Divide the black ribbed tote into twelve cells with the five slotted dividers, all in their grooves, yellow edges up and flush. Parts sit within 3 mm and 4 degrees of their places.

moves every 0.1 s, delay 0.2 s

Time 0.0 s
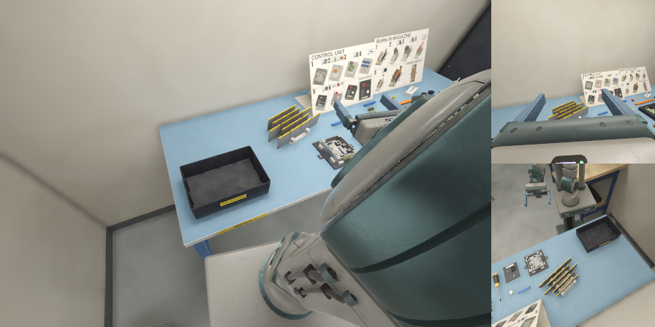C552 R568574362491506599599492510110e520519258

hold
R500502500
R500507500e500507500
R500514500e500515499
R500520500e500521500
R500525500e502521503
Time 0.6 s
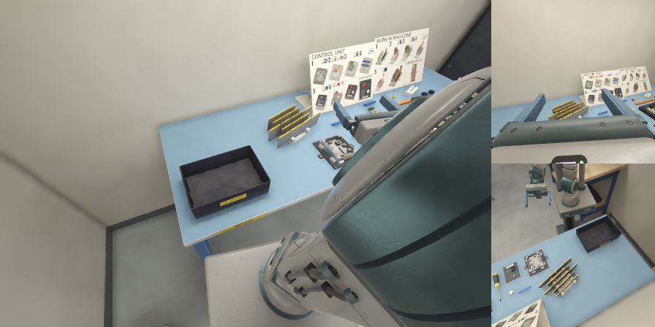C552 R568575362491506599599492510110e520518258

R500527500e503521504
R500525500e502521502
R500522500e500521501
R500521500e500522500
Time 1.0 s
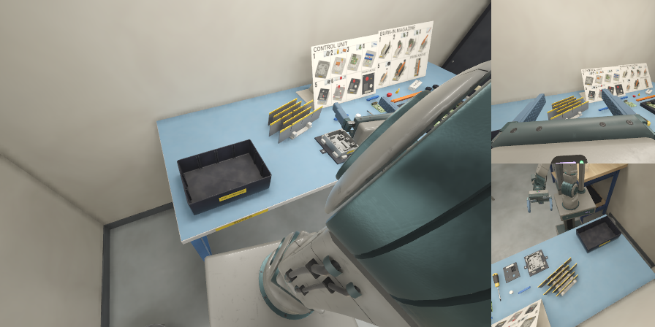C552 R568576362491506599599492510110e521518259

R500521500e500522499
R500520500e499522499
R500520500e499522499
R500521500e499522499
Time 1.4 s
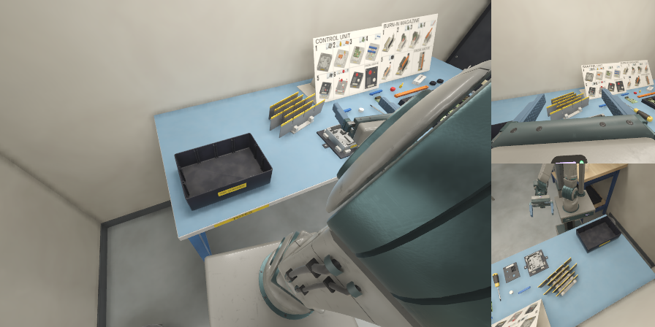C552 R568576362491506599599492510110e521519259

R500521500e500522500
R500521500e500521500
R500519500e499521499
R501515500e497522495
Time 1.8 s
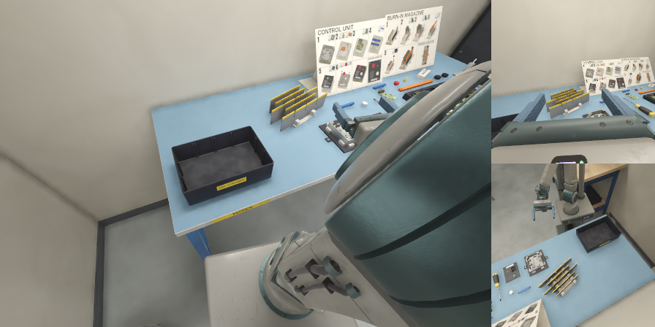C552 R568576362491506599599492510110e521518259

R500507500e497514496
R500502500e499505498
hold
hold
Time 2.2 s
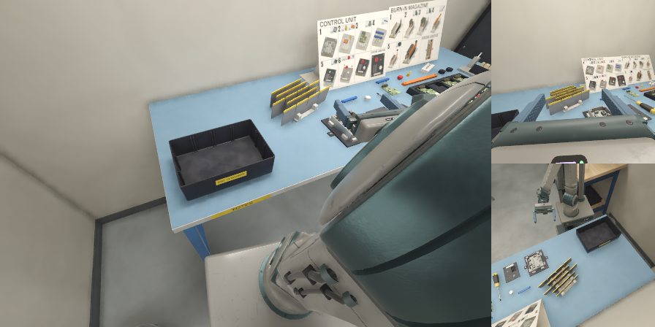C552 R568574362491506599599492510110e520519258

hold
hold
R501500501
R503501504498501500500
R508503510496502500500
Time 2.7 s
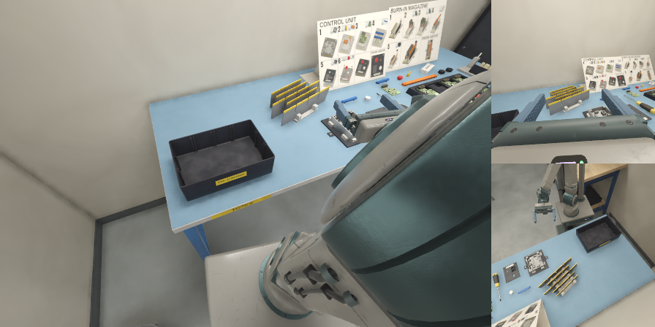C552 R569574362491506599599492510110e520519258

R513505517495504499500
R517506523493505499500
R520507529491507499500
R523507534490509499500
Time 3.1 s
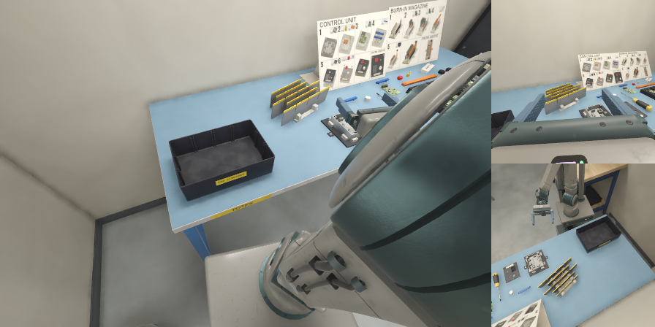C552 R573576368496513599600492506110e523518262

R525508539489510499500
R525507544488511499500
R524506548489513500500
R521506550489514500500
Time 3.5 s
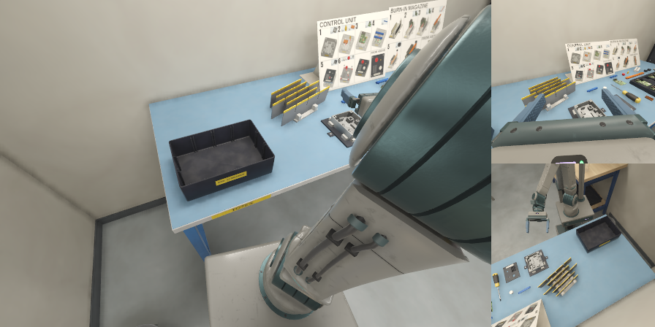C552 R584579387511531595599490492110e528518272

R517506552490515501500
R512505552491516502500
R506506551492517503500
R500505548492518504500
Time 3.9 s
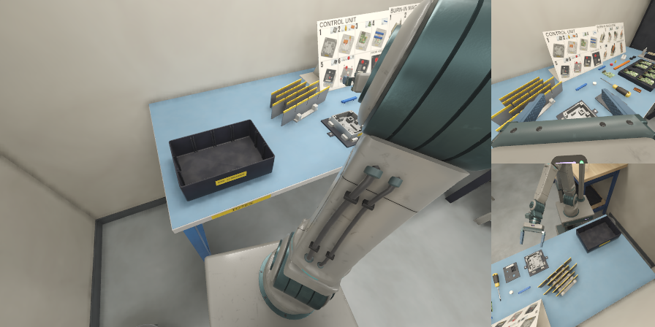C552 R591582408529544585596491472110e534519287

R493506545493518506500e514511537
R489507540494517507500e513513537
R485508535494517507500e509514537
R480510530494516507500e506515535
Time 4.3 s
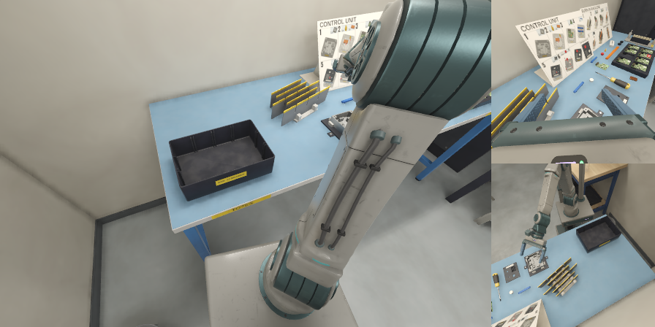C552 R588584424543554573588494453110e539523303

R478511523494515508500e505515532
R477512517494514508500e503515529
R477511513495513508500e502514527
R478511509495512507500e502513523
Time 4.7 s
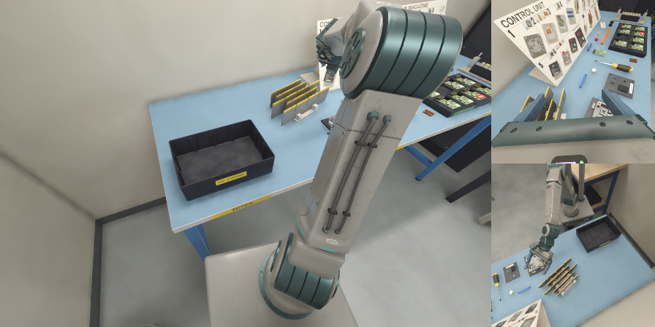C552 R580588434550565557576498435110e541529316

R480510506495510507500e502512520
R483509503495508506500e501510516
R487506502496506504500e500508512
R491504501498504503500e500506508
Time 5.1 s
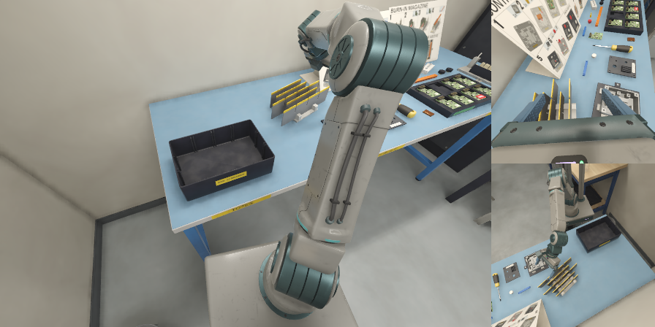C552 R571593437551574544565500424110e542534325

R495502500e500503504
R499501500500501500500
hold
R500500500
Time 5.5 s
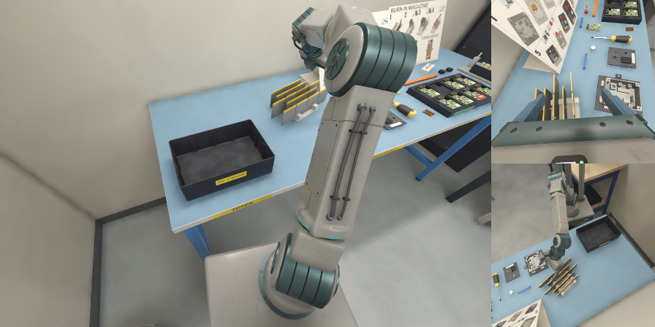C552 R569594437551576541563500422110e542536327

hold
hold
R499508500500500500460
R499517500500500500460
R498523501500500500460
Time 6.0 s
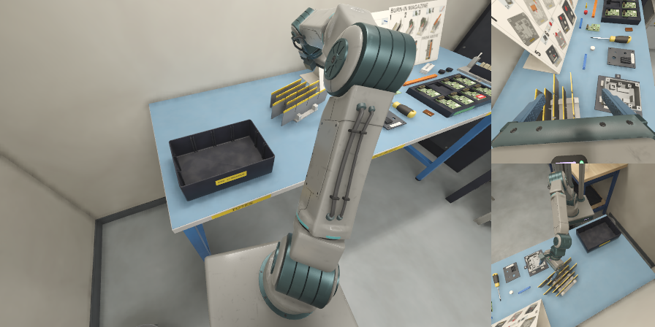C552 R569594437551576541563500422110e542536327

R498525501500499500460
R497525501500499500460
R497526501500499501478
R497525501
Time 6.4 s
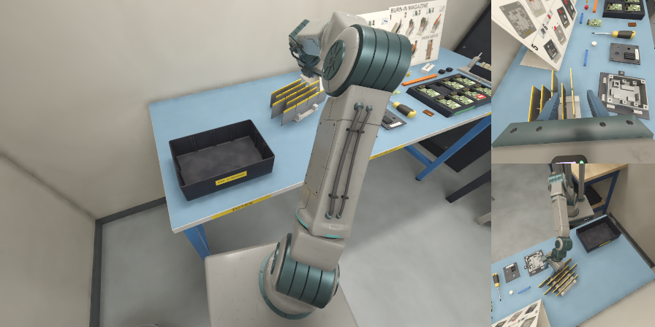C552 R568603437551576541563500423028e542537329

R498525500
R498526500
R499526500
R500523500
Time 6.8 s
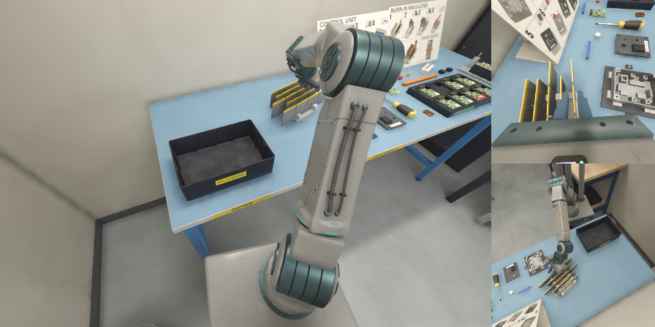C552 R567614438550576542564500423016e542540332

R500519500
R500512500
R500505500
hold
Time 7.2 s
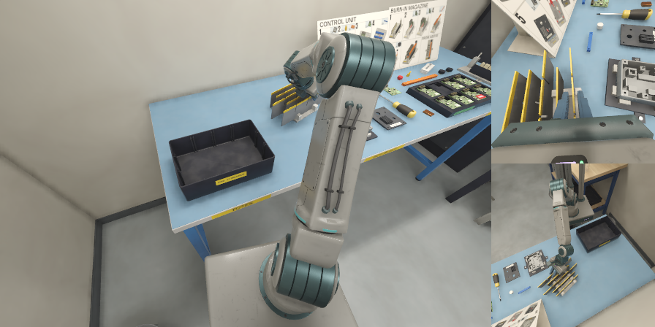C552 R567623438550576542564501423016e541542334

R500500500
R500500500500500499484
hold
hold
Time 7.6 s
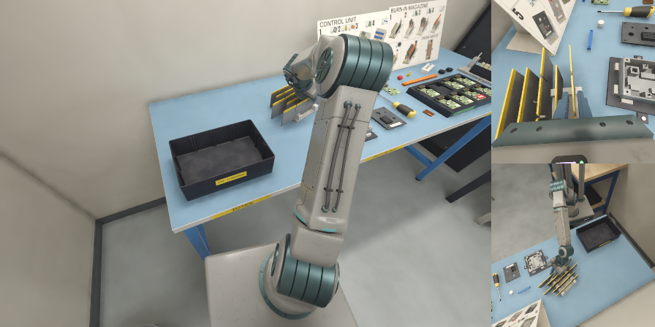C552 R567623438550576542564500423002e541542335

hold
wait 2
R500489500
R500476500
R500460500
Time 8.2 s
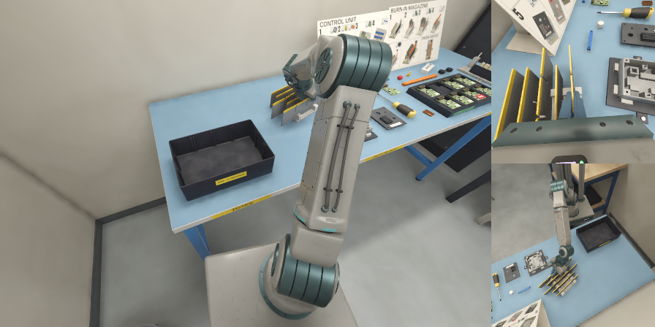C552 R567622438551576542564500423003e541541334

R499451499
R494447496500501501500
R487450490
R474467480500503500500
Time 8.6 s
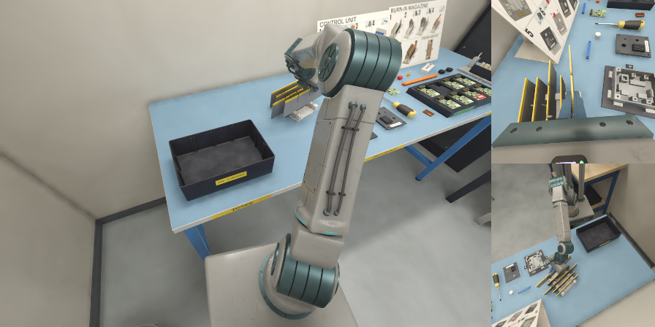C552 R566606438550576542564500423003e541537328

R462485471500504499500
R454496467499504499500
R453499466499505500500
R454500465500505500500
